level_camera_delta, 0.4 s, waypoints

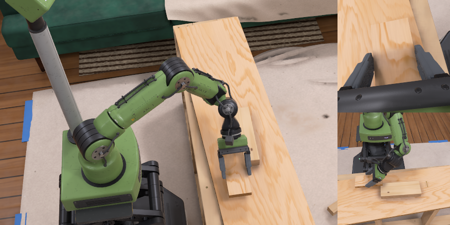R 67 1564 952, 7 73 -68, -100 0 -10, 74. Camera 2220, -8 78 62, 99 10 0

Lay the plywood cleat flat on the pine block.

R528492645500503500490
